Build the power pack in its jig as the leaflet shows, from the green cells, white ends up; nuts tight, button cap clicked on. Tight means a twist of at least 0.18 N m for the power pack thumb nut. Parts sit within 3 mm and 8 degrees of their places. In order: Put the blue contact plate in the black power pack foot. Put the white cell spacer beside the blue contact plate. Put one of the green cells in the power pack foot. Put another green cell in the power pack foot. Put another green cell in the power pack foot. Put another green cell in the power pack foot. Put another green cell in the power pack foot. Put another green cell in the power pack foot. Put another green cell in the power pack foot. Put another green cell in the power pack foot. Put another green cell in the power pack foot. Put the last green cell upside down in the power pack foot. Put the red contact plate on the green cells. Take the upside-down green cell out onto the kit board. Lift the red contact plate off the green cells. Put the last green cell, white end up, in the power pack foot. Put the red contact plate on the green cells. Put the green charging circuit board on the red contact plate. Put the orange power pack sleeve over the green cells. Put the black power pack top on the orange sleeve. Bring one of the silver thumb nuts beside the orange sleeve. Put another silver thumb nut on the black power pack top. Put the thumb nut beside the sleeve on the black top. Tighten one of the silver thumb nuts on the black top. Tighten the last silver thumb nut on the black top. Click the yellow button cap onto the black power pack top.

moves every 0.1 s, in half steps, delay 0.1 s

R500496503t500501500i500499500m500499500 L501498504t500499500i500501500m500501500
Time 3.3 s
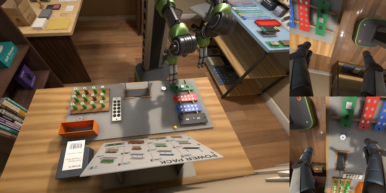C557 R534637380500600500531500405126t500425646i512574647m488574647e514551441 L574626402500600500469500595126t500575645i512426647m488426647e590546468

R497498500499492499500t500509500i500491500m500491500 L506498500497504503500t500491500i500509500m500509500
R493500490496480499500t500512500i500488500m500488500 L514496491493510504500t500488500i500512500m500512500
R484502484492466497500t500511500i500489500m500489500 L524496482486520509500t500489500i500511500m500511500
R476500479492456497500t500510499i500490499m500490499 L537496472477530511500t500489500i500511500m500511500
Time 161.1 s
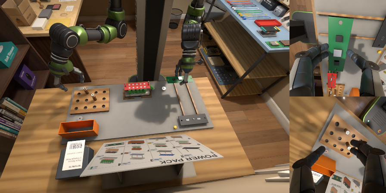C557 R413632350500600500569500573063t500459646i512540647m488539647e459607436 L554638369498600502512502401044t500530645i512470647m488470647e576608464

L545614506
L520616506
L507602504
L503574503
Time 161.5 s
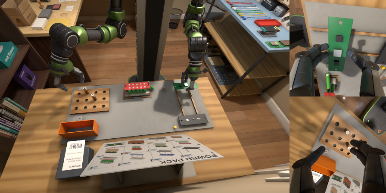C557 R413632350500600500569500573063t500459646i512540647m488539647e459607436 L564654369498600502512503401044t500530645i512470647m488470647e577608470

L500550503
L500526503
L500514503
hold
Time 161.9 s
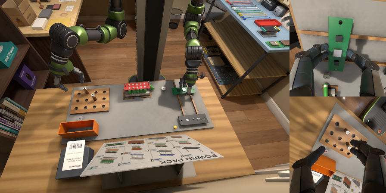C557 R413632350500600500569500573063t500459646i512540647m488539647e459607436 L564665369498600502512502401044t500530645i512470647m488470647e577608471

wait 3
Lt500497500i500503500m500502500
Lt500499500i500501500m500501500
Lt500501500i500498500m500498500
L501500501t500503500i500497500m500497500
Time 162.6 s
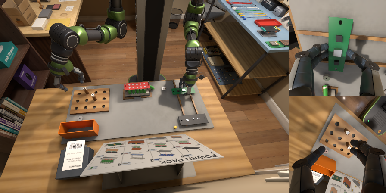C557 R413632350500600500569500573063t500459646i512540647m488539647e459607436 L564666370498600502512502401045t500531646i512469647m488469647e577608471

Lt500504500i500496500m500496500
hold
hold
Lt500502500
L501490501t500501500
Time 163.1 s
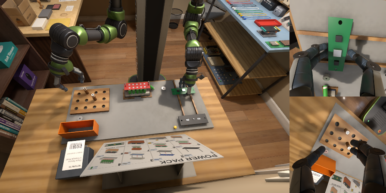C557 R413632350500600500569500573063t500459646i512540647m488539647e459607436 L564666369498600502512502401052t500535646i512465647m488465647e577608471

L501476501
L501462501
L500456503
L492446503500500506500
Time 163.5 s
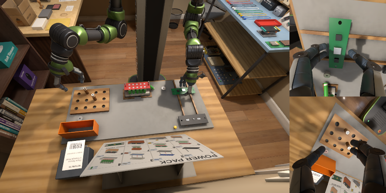C557 R413632350500600500569500573063t500459646i512540647m488539647e459607436 L564663369498600502512502401053t500536646i512465647m488465647e577608471

L477436506500500514500
L459430510499498527500
L442432513499498538500
L429448517497496548500
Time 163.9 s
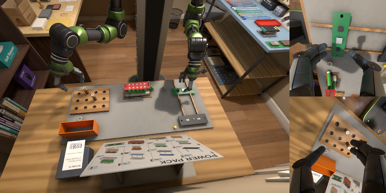C557 R413632350500600500569500573063t500459646i512540647m488539647e459607436 L561653370492600501512502401053t500536646i512465647m488465647e577608471

L419468519497494557500
L417486519497490562500t500492500i500509500m500509500
L417496519497488565500t500498500i500502500m500501500
L422500516499484566500t500494499i500504499m500504499
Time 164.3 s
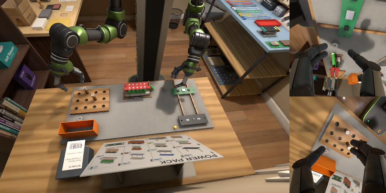C557 R413632350500600500569500573063t500459646i512540647m488539647e459607436 L546647373460591499515505401047t500532646i512469647m488469647e578608475

L429502514499482566500t500495500i500506500m500505500
L439508513500480565500i500505500m500505500
L451516510500478559500t500496500i500505500m500504500
L462524507502480552500t500499500i500501500m500501500
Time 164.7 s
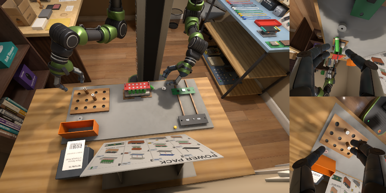C557 R413632350500600500569500573063t500459646i512540647m488539647e459607436 L534647374430571493521511403037t500527646i512474647m488473647e578607481

L472526503502480544500t500496499i500503499m500503499
L479530501502486533500t500498500i500503500m500503500
L479534499500490520500t500498500i500502500m500502500
L479540499t500495499i500504500m500504500
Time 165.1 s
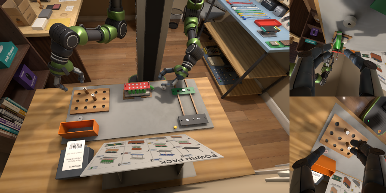C557 R413632350500600500569500573063t500459646i512540647m488539647e459607436 L528651374416553485528518406031t500524645i512476646m488476646e578607485

L476542499t500499500i500501500m500501500
L480536497t500501500
L487522499t500502501
L494510500i500499500
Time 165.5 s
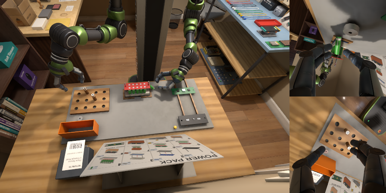C557 R413632350500600500569500573063t500459646i512540647m488539647e459607436 L524657374415550484529518406028t500523645i512478646m488477646e579607483

L500504503
L500502503
hold
hold
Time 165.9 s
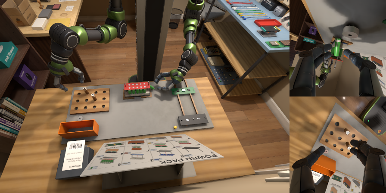C557 R413632350500600500569500573063t500459646i512540647m488539647e459607436 L524658374415550484529518406029t500524646i512477646m488477646e579607482

hold
L487508501
L473516499499502499500
L463522497
L462522496
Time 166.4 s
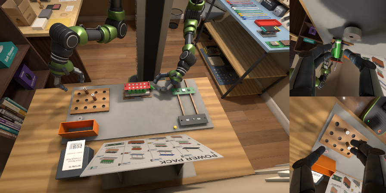C557 R413632350500600500569500573063t500459646i512540647m488539647e459607436 L522659374415551484529518406030t500524646i512477646m488477646e579607482

L467518496
L475514497
L486510500
L492506500t500495500i500504500m500503500
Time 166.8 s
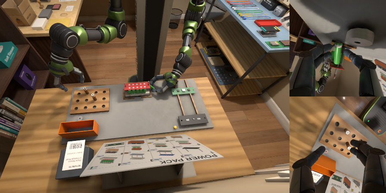C557 R413632350500600500569500573063t500459646i512540647m488539647e459607436 L516663373415551485528518406030t500524646i512477646m488477646e580608478

Lt500488500i500511500m500511500
Li500511500
Lt500494500i500505500m500504500
L501498501t500497498m500501499
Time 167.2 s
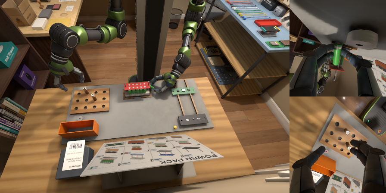C557 R413632350500600500569500573063t500459646i512540647m488539647e459607436 L515664372415551485528518406015t500516646i512484647m488483647e580608478

Lt500493496i500505497m500505497
Lt500488494i500509496m500509496
Lt500487495i500510496m500510497
L503498503t500488495
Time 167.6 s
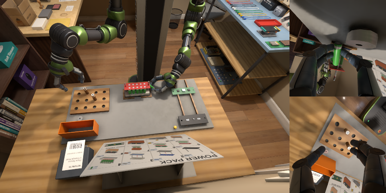C557 R413632350500600500569500573063t500459646i512540647m488539647e459607436 L515664372415551485528518406013t500514645i512484646m488484646e580608478

L510492504m500510497
L520484506t500489496
L527478507i500510496
L530472507
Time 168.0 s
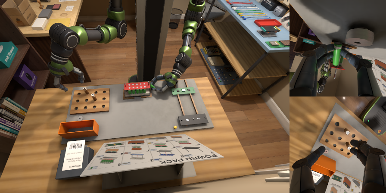C557 R413632350500600500569500573063t500459646i512540647m488539647e459607436 L517662373415551485528518406013t500514645i512484646m488484646e580608478

L527464507
L523452506
L516434504
L508422503
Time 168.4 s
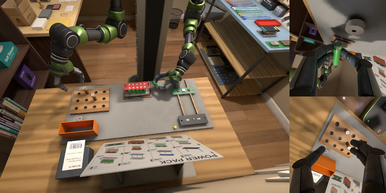C557 R413632350500600500569500573063t500459646i512540647m488539647e459607436 L521656373415551484528518406013t500514645i512484646m488484646e579607482

L503422503
L500434503500500497500
L499456510501504490500
L497476517500510480500
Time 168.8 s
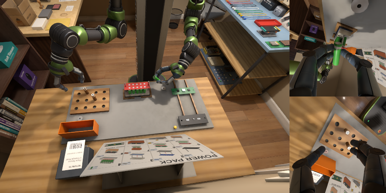C557 R413632350500600500569500573063t500459646i512540647m488539647e459607436 L522645374416552484528517406013t500514645i512484646m488484646e580607484

L497490525500516469500
L499494533500520460500
L503494537500522455500
L509494540498526451500
